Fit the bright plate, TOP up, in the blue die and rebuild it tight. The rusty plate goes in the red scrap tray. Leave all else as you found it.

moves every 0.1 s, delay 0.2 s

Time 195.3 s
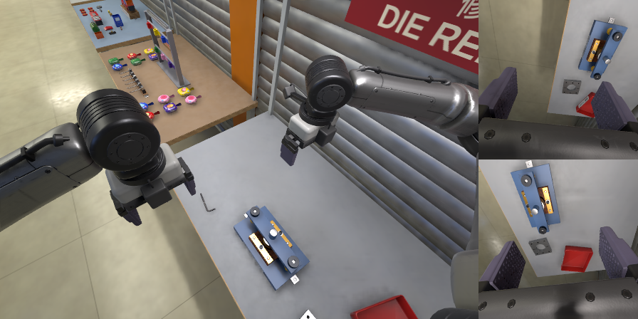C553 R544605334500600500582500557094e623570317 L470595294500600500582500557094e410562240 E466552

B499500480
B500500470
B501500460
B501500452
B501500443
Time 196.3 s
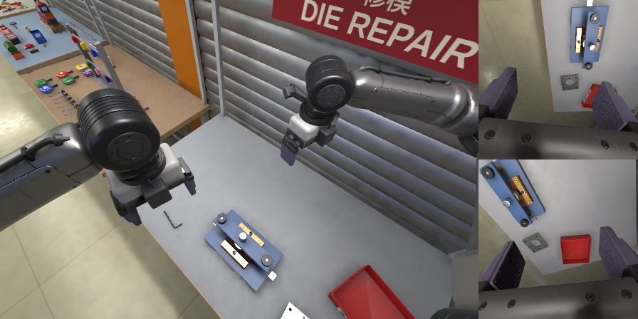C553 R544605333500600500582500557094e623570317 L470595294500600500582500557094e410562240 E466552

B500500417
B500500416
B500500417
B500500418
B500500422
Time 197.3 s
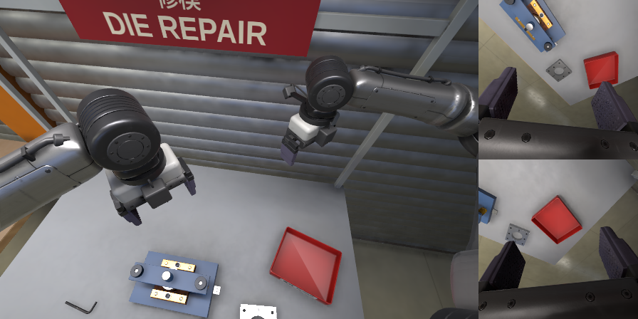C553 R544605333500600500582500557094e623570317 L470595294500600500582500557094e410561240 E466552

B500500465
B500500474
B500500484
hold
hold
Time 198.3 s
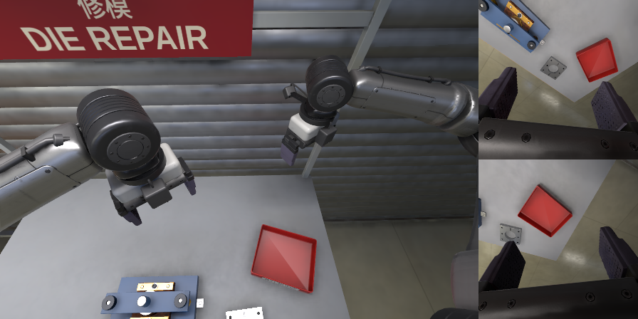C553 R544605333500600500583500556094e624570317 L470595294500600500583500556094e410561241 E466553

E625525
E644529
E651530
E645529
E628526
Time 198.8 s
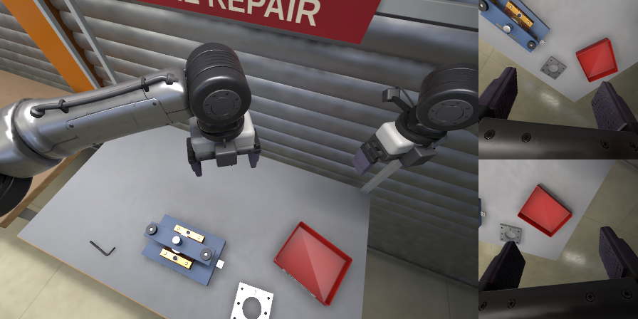C558 R588603304500600500599500511094e650568253 L504593304500600500599500511094e426560285 E494558

E599520
E563513
hold
hold
hold
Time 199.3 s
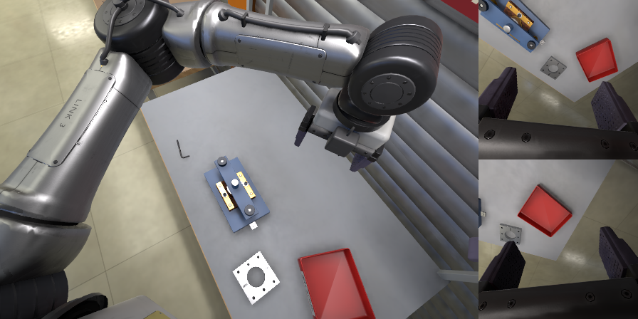C566 R615601243500600500587500450094e634566165 L547591293500600500587500450094e473557324 E530565

hold
hold
hold
L498504500500507500460
L496509499500516500460
L492517498500528500460
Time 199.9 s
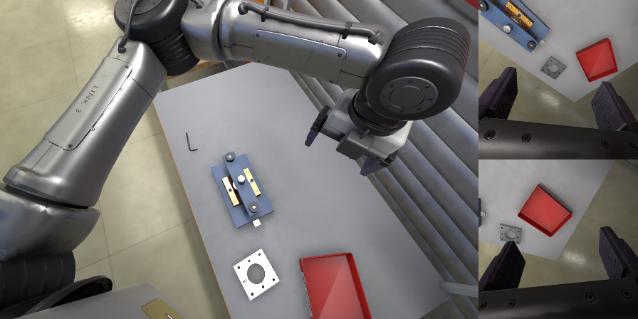C566 R615601238500600500584500446094e631566159 L550591291500600500584500446094e477557325 E533566

L489523497500538500500
L487528497500547500500
L485531497500552500460
L485532496500555500467e489521505
L485532496500556500500e488517505
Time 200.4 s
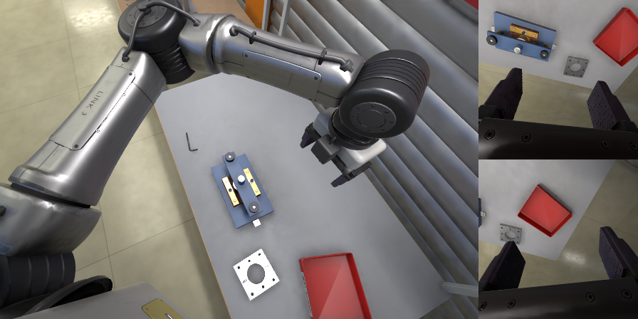C566 R615601238500600500584500446094e631566159 L545600290500600500544500410078e473565327 E533566

L485532496500555500500
L484533496500555500500
L484532496500556500500
L485532497500556500500
L485532497500556500500e488513502
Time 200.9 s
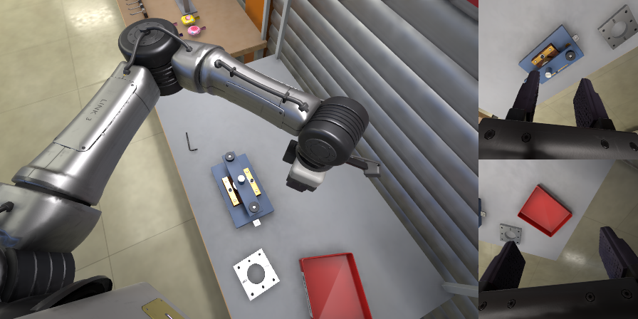C566 R615600238500600500584500446094e631566159 L537617288500600500449500414045e467575330 E533566

L485532496500556500500
L485532496501556500500
L485532496500555500500
L485532496500555500500
L484532497500556500500
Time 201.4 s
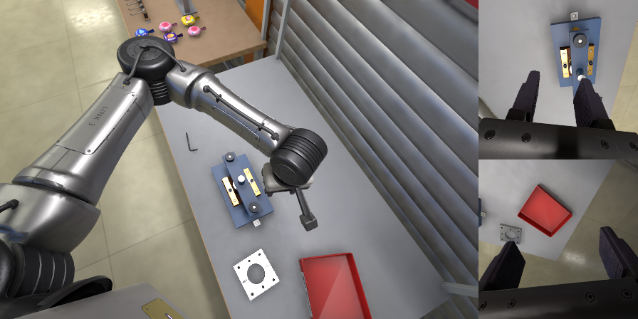C566 R615600238500600500584500446094e631566159 L529634286500600500400500498045e461583331 E533566

L484532497500556500500e492507500
L485531497500555500500e493503501
L487529497500551500500
L488525497500545500500
L491519498500533500500
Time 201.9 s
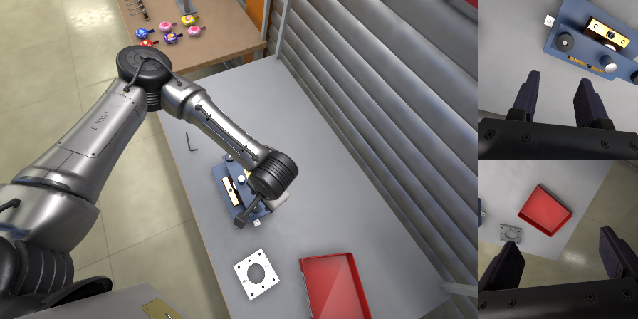C566 R615601238500600500584500446094e631566159 L521651284500600500444500583045e456588331 E533566

L494512499500522500500
L497506499500511500500
hold
hold
L500500500500500500500
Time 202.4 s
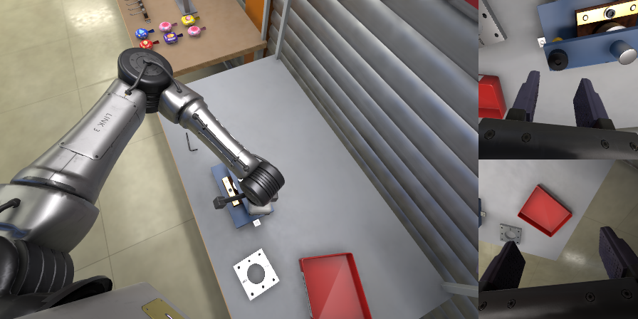C566 R615601238500600500584500446094e631566159 L517660283500600500494500600045e455590331 E533566

hold
L500501500
L500506500
L500514500
L500524501
L500531501
L500531500
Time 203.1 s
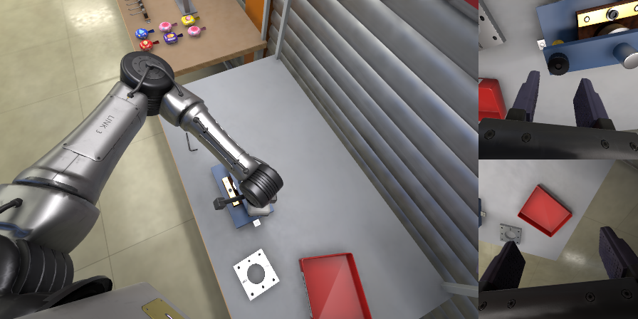C566 R615601238500600500584500446094e631566159 L517664283500600500495500600045e455591330 E533566

L500525500
L500517500
L500511500500500500460
L500505500500500500460
L500502500500500500460
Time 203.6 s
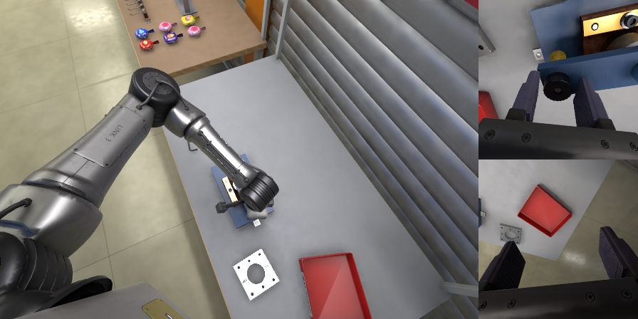C566 R615601238500600500584500446094e631566159 L517677283500600500495500600045e456599328 E533566

L500500500
L500500500500499500460
L500499500500500500466
hold
hold
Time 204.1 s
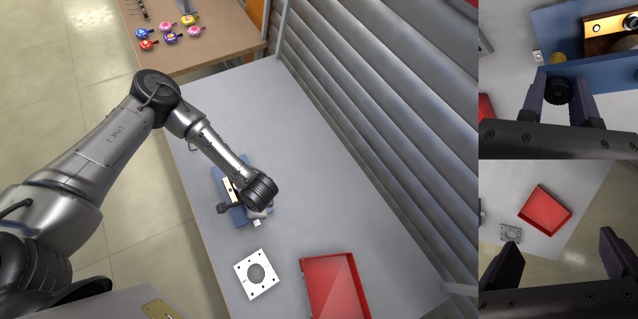C566 R615601238500600500584500446094e631566159 L517678283500600500495500600031e456600328 E533566

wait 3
L500499501
hold
hold
L500498501500476500500
L500498501500452500500
L500498501500440500500
L500498501500439500500
L500498501500438500500
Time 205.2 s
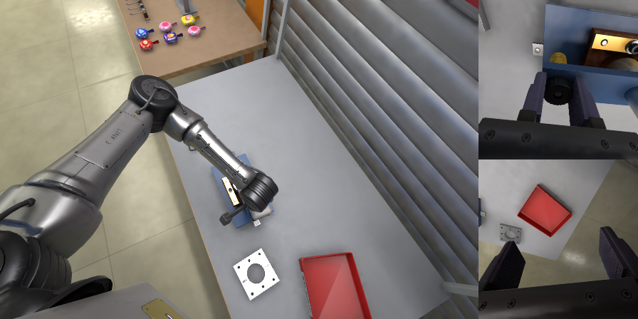C566 R615600238500600500584500446094e631566159 L517677283500600500453500588031e454604327 E533566

L500498501500440500500
L500498501500454500500
L500498502500470500500
L500498502500478500500
L500498502500479500500
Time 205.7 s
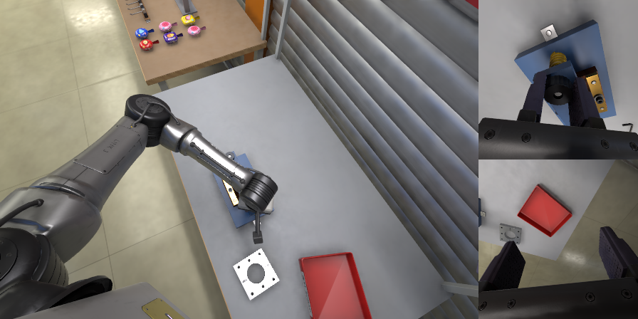C566 R615600238500600500584500446094e631566159 L517677283500600500401500512031e448614323 E533566

L500498502500479500500
L500498502500477500500
L500498501500463500500
L500498501500451500500
L500498501500457500500
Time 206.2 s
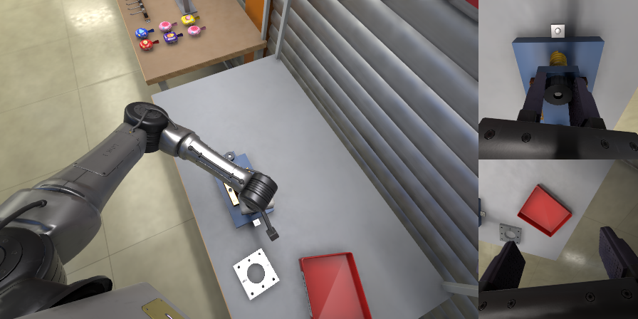C566 R615601238500600500584500446094e631566159 L517677283500600500404500471031e446618321 E533566

L500498502500471500500e497506496
L500498501500478500500
L500498501500480500500
L500498501500481500500
L500498501500482500510
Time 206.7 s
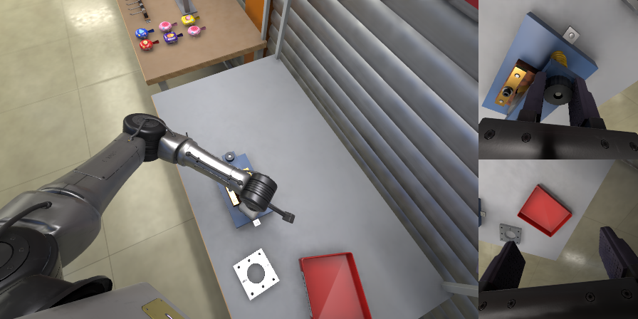C566 R615601238500600500584500446094e631566159 L517677283500600500440500420031e443624317 E533566

L500498501500488500508
hold
hold
hold
hold
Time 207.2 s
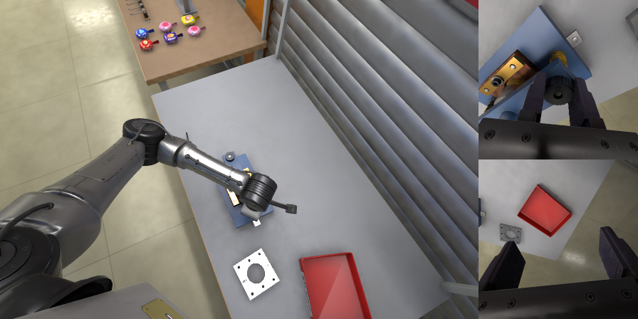C566 R615601238500600500584500446094e631566159 L517677283500600500458500409031e442627316 E533566

L499499501
hold
hold
hold
hold
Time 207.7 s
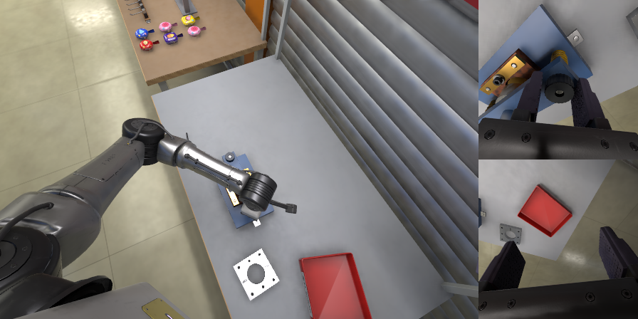C566 R615601238500600500584500446094e631566159 L517677283500600500458500409039e442627316 E533566

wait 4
L501501499
hold
hold
hold
L509500501
L517500500
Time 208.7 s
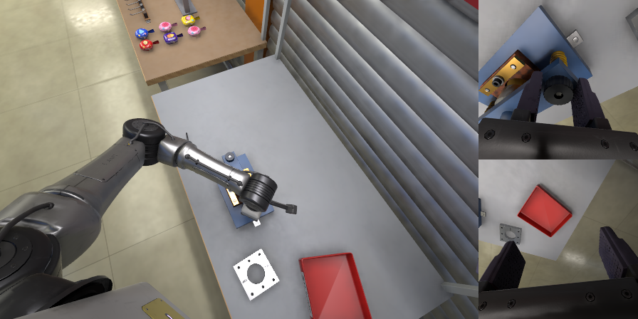C566 R615601238500600500584500446094e631566159 L517677283500600500458500409039e442627316 E533566

L512499492
L500499488
L489499494
L481500502
L477500505
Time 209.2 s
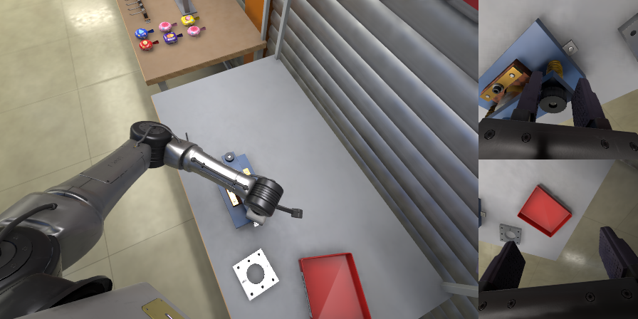C566 R615600238500600500584500446094e631566159 L521677280501600500458501409040e446628314 E533566

L477501506
L488501510
L500501513
L511501508
L519499499
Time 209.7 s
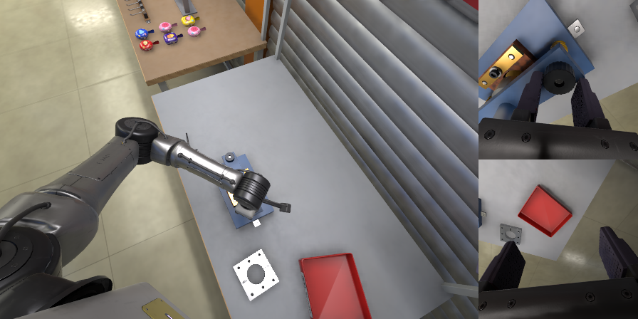C566 R615601238500600500584500446094e631566159 L513677284501600500457501410039e438626316 E533566

L523499496
L523499495
L512499491501499500500
L500499489
L488499493
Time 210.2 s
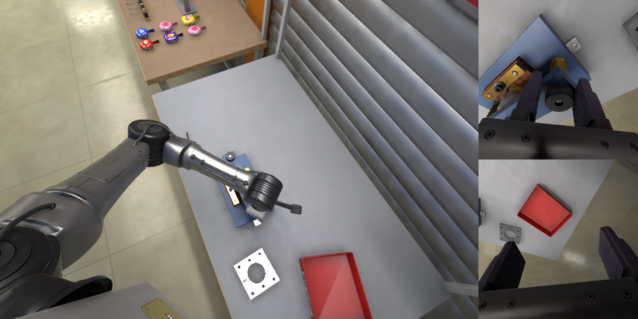C566 R615601238500600500584500446094e631566159 L521677282500600499457499410040e445627315 E533566

L481500501
L477500505
L477501506
L488501510
L500501513
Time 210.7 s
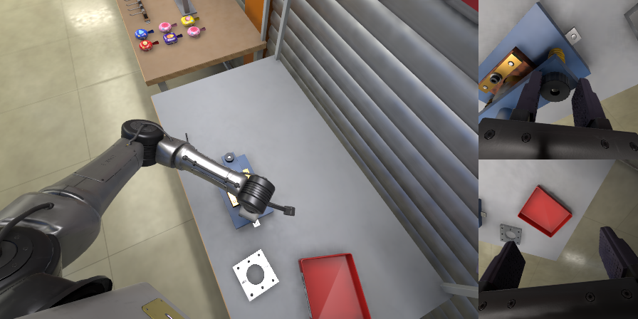C566 R615600238500600500584500446094e631566159 L515677283501600501458501409041e441628315 E533566

L513500509
L519499499e519499500
L524499495
L524499495
L513498491
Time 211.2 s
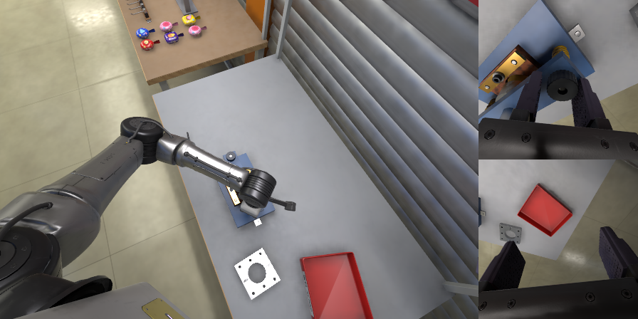C566 R615601238500600500584500446094e631566159 L516677285499600499457499410040e442626316 E533566

L499499488
L488500493
L481501501
L477501504
L479501506
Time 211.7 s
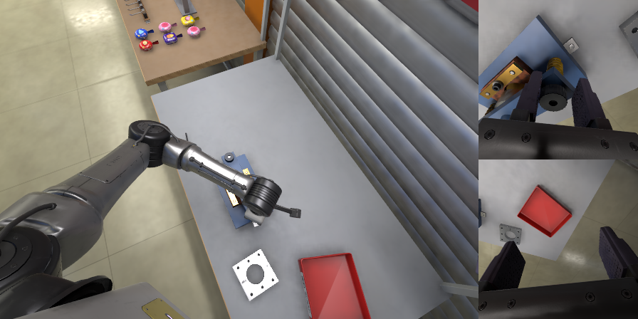C566 R615601238500600500584500446094e631566159 L519677281500600501458501409040e445628315 E533566

L488501509
L500501514
L511500508
L519499499
L525499496
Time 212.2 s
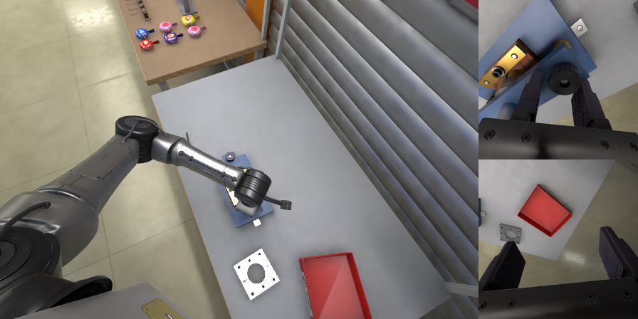C566 R615601238500600500584500446094e631566159 L514677286499600499457499410041e438626317 E533566

L523499495
L512499492
L500499488
L489499493
L481500501
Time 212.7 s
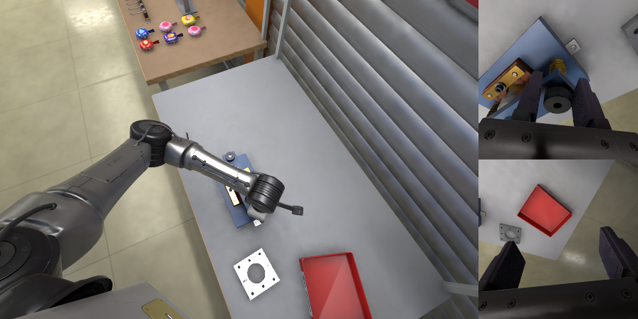C566 R615601238500600500584500446094e631566159 L521677281500600500458500409039e447628315 E533566

L477500504
L478501506
L489501510
L500501513
L512500508
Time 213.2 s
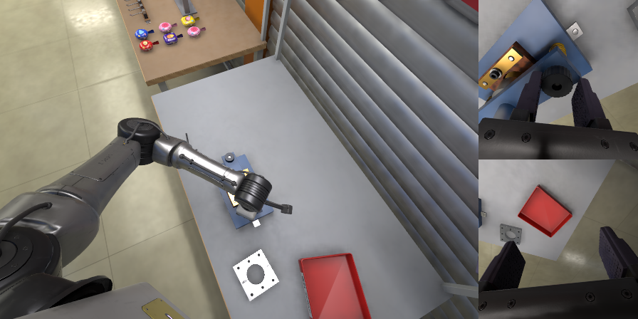C566 R615601238500600500584500446094e631566159 L513677284500600500458501409040e439627316 E533566

L519499499
L524499497
L522499495
L512499491
L500498488e504502499
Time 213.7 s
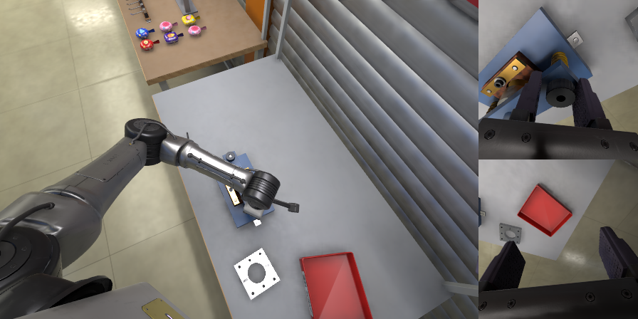C566 R615601238500600500584500446094e631566159 L520677283499600499457499410041e444627316 E533566

L489499493
L482500502
L477500504
L478501506
L488501510
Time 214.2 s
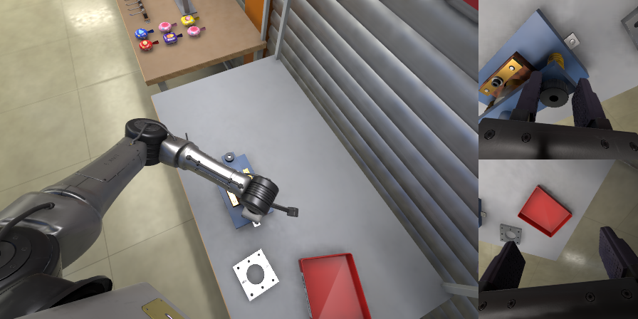C566 R615600238500600500584500446094e631566159 L518676281501600501458501409041e443627315 E533566

L500501513
L512500508
L519499499
L523499496
L523499495
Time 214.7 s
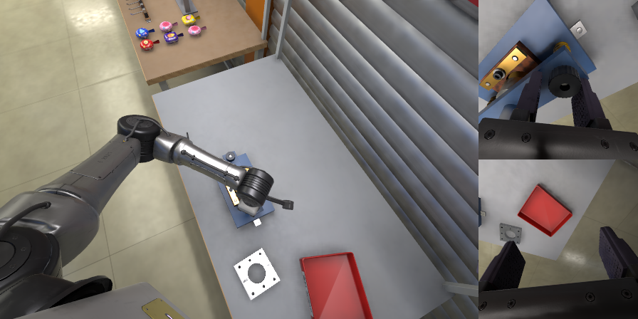C566 R615601238500600500584500446094e631566159 L515677285499600499457499410041e440625317 E533566

L512499490
L499499489
L488499495
L485500505
L489500507
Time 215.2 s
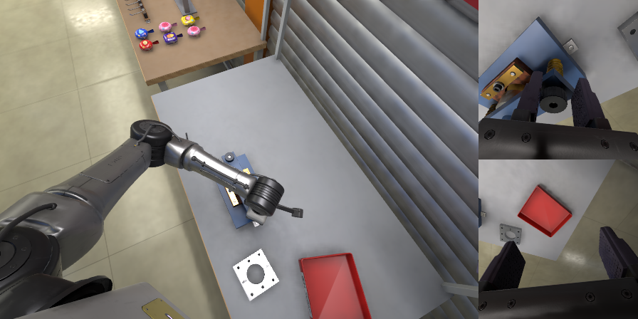C566 R615600238500600500584500446094e631566159 L520676280500600500458500409040e447628315 E533566

L497500506
hold
hold
L500500501
hold
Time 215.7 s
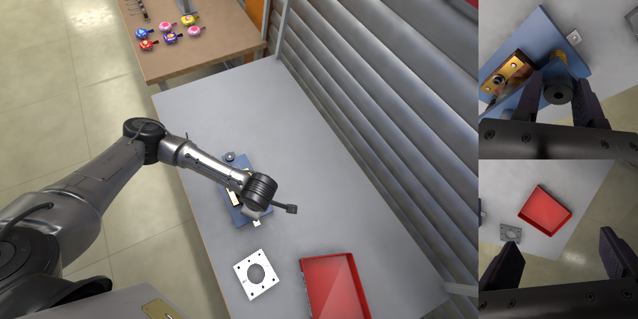C566 R615600238500600500584500446094e631566159 L517676283500600500458500409039e442627316 E533566

L500500501500503500500
L500500500500521500500
L500500500500536500461
L500500500500529500500
hold
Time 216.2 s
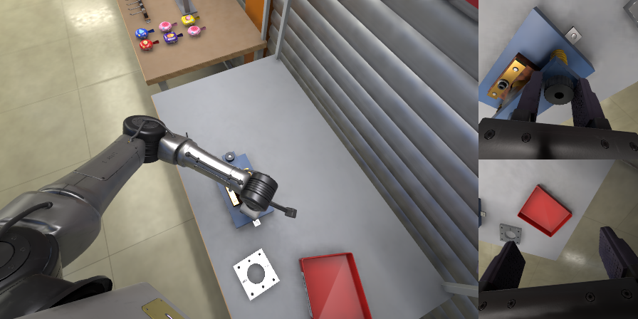C566 R615600238500600500584500446094e631566159 L517676283500600500441500419039e443625317 E533566

hold
hold
hold
L500500500500498500500
L500500500500485500500
L500500500500470500500
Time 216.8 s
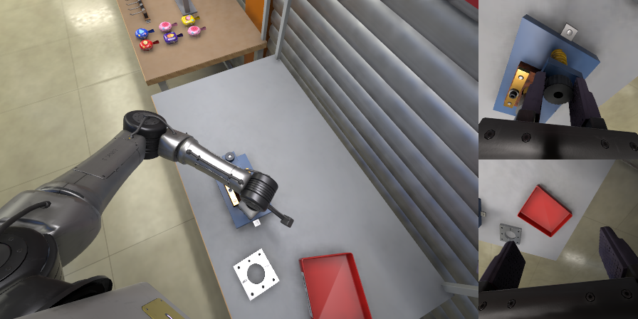C566 R615600238500600500584500446094e631566159 L517676283500600500428500431033e444623318 E533566

L500500500500454500500e494514490
L501500500500444500500
L500500500500439500500
L500500500501438500500
L501500500501437500500
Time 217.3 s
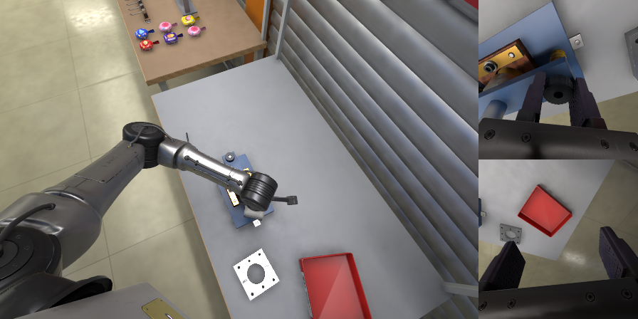C566 R615601238500600500584500446094e631566159 L517676283500600500491500400033e442629314 E533566

L501500500500438500500
L500500501500438500500e495521478
L500500501501438500500
L500499501501438500500
L501499501500438500500
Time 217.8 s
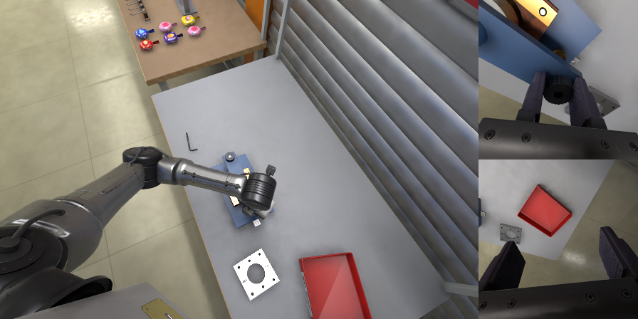C566 R615601238500600500584500446094e631566159 L517676283500600499586500449033e439641303 E533566

L500498501500437500500e501522470
L500497501501439500500
L500497501501448500500e502510483
L500498500500460500500
L500498501500477500500e501502495
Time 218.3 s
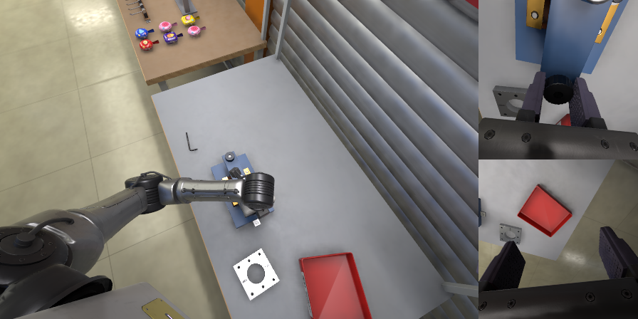C566 R615600238500600500584500446094e631566159 L517675283500600500584500554033e439652288 E533566

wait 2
L500500500500500500500
hold
L500498500
L500492500
L501485500500502500500
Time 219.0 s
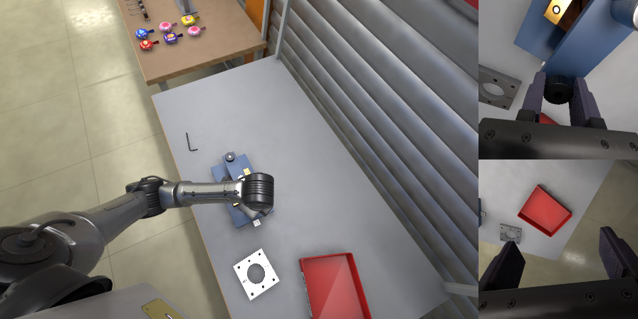C566 R615601238500600500584500446094e631566159 L517675283500600500565500576032e439654285 E533566

L503483497500509500500e508493513
L506486494500519500500e509487522
L510497489500532500500e510474539
L513508485500543500500e513463548
L514515483500551500500e518467538
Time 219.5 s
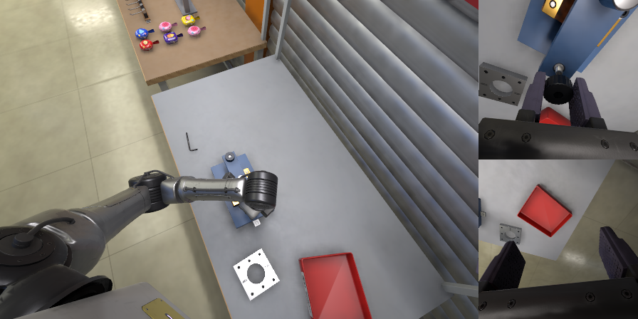C566 R615601238500600500584500446094e631566159 L518670282500600500572500570032e442651290 E533566

L516518481499555500500e521479521
L517519479499557500500e524487510
L517518479499558500500e526488507
L517518480500558500500e528488506
L517518481500556500500e529488504
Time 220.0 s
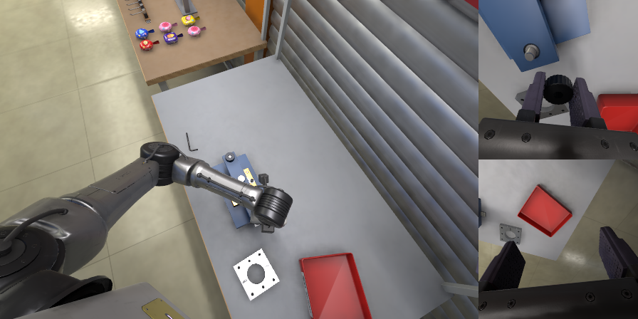C566 R615601238500600500584500446094e631566159 L526676273500600500598500482032e452638305 E533566

L515519483500550500500e523494498
L512522486500541500500e517500494
L507531491500527500500
L503537495500514500500
L501533498
